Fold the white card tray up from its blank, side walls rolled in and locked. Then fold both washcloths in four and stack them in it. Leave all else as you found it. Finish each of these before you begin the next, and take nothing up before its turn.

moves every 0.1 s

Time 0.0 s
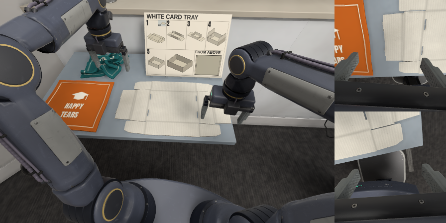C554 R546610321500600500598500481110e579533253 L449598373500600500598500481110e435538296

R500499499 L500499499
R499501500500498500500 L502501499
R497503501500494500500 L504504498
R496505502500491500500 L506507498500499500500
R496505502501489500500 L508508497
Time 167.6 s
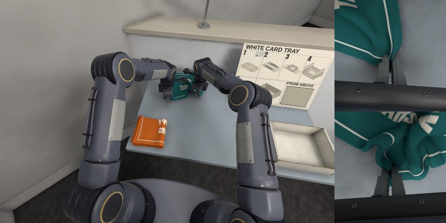C554 R546672403506599513551486585005e561588323 L502672396501599514505513401004e465570334

hold
hold
R501489496501498500500 L498489500501502500500
R503480493502496499500 L496479500502503500500
R504474491502496499500 L496474499502502500500
R504475491502496499500 L496475498501502500500
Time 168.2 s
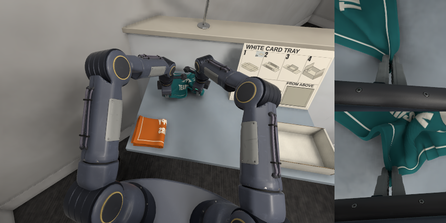C554 R547665400506599515548484586004e564581320 L501665397502599516502516401004e462566332

R505475492502496499500 L497475499501503500500
R505475491502496499500 L497476499502503500500
R505475491502495499500 L498476498502503500500
R506474491502495499500 L498474498501503500500
R506475491502496499500e511485489 L498475498501503500500
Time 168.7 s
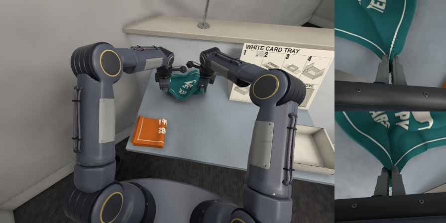C554 R549652396507598520540479589004e568569314 L499652396503598518497518402004e459559327

R506476491502496499500 L498475498502503500500
R507475491502496499500 L499474497502503500500
R507474490502495499500 L499474497502503500500
R507473490502495499500 L499474497502502500500
R507472490503496499500 L500472497503502500500
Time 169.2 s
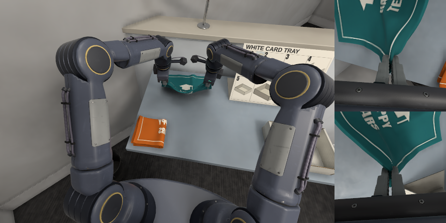C554 R553638392507597524533475591004e573560306 L499638395504598521492521403004e456553321

R507472490503497499500 L501472497504503500500
R508470490503496499500 L502470497504503500500
R509469490503496499500 L502470496504502500500
R509469490503496498500 L502469496504502500500
R509470489503496498500 L503470495504502500500
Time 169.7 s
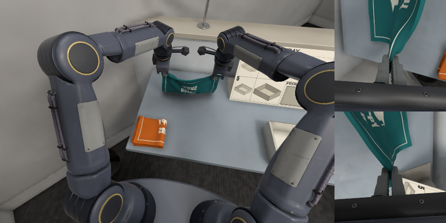C554 R557622387507595530526469592004e577551296 L499623394505596528488528405004e453547315

R509472489503496499500 L503472495504502500500
R510474490502496499500 L504474496504502500500
R511475489502496499500 L505475495505503500500
R511479490503497499500 L504479495505503500500
R512482490503497499500 L504482494504502500500
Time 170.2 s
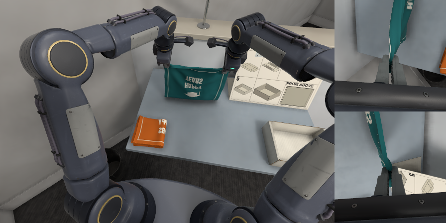C554 R563609382506593535519464591004e581545286 L502609392507593535484536408004e452542309

R512485490503497499500 L506485494503501500500
R512487490502499499500 L507488493
R514488489501500499500 L508488492502500500500
R514489490501500499500 L510488492
R515489489502500500500 L512489491502500500500
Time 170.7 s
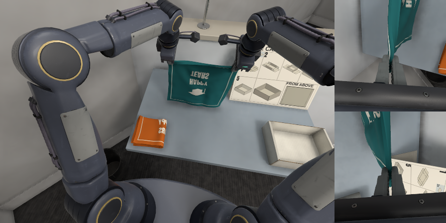C554 R570602376507592539516461591004e584542278 L506602388507592538484539409004e452540305

R516490489502500500500 L514490491502500500500
R517491489502500499500 L515491489502500500500
R518492489 L516492489502500500500
R518493489501500499500 L517493489502500500500
R518494490502500499500 L519495488
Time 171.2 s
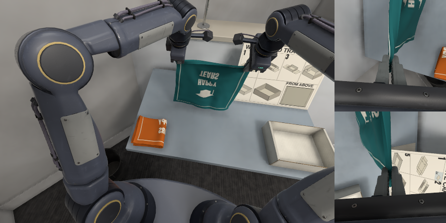C554 R579598371507591541516458589004e586539269 L515598383508591541484542411004e456539303

R518495490 L519496488502500500500
R517496490502500500500 L518497489
R510498493 L512498492
R503499497
hold
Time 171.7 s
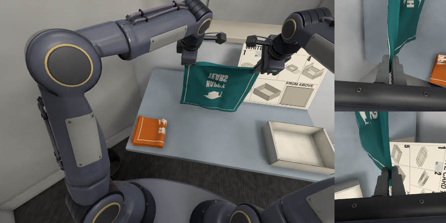C554 R586597368507590543516456588004e587538264 L523597379508590542484543411004e459538302

hold
hold
hold
hold
hold
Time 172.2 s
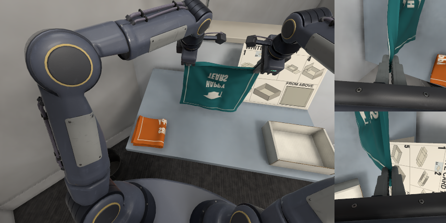C554 R586597368508590543516456588004e588538264 L522597379508590542484543411004e459538302

hold
hold
hold
hold
hold
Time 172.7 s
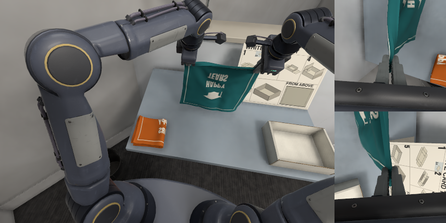C554 R586597368507590543516456588004e588538264 L522597379508590542484543411004e459538302

hold
hold
hold
hold
hold
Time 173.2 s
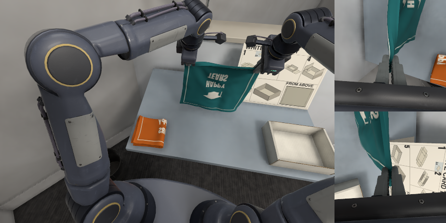C554 R586597368507590543516456588004e588538264 L522597379508590542484543411004e459538302

hold
hold
hold
R499502496499500500500 L498502496500500500500
R499505493498500500500 L498505493499500500500
R499507490498500500500 L497507491498500500500
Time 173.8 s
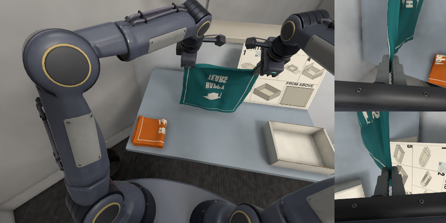C554 R585599366507591541516458589004e588538264 L522599377508591541484542411004e459538302

R498508489498500500500 L497508489498500500500
R498509487498500500500 L497509487498500500500
R498509486498500500500 L497510486498500501500
R497510485498500500500 L496511486498500501500
R497512485498500500500 L496512485498500500500
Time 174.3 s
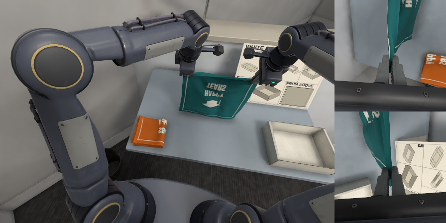C554 R584604359507592538517462591004e587537260 L521605371507593537484538409004e457537300

R497513483497500501500 L496513482497500500500
R496514480497499501500 L496514480497500501500
R496516477497499500500 L495517478497500501500
R496517475497500500500 L494517476498500501500
R495518474497500500500 L494518474497501500500
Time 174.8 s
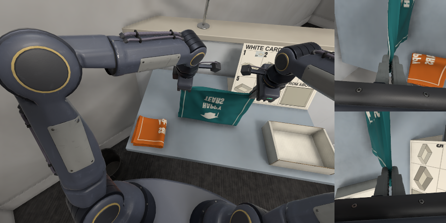C554 R582613348506594533517466593004e587536254 L519613359506594533483534407004e454536297

R495518473497500500500 L495519473497501500500
R495519473497500501500 L495520473497500501500
R495520473497500501500 L495519473497500501500
R495519474497500500500 L495519474497500501500
R495519474497500500500 L494519474497500500500
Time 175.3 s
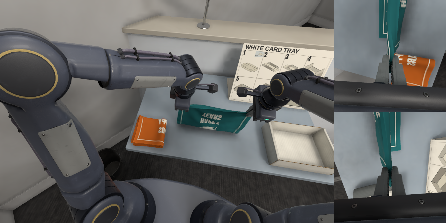C554 R580624334505596529517471594004e585534247 L516624345505596528483529406004e452534294

R495519474497500501500 L494519474497500500500
R495519473497500501500 L495519474497500501500
R496518475497500500500 L495519475497500501500
R495519475497500500500 L495520475
R495518476497500500500 L495518476498500500500
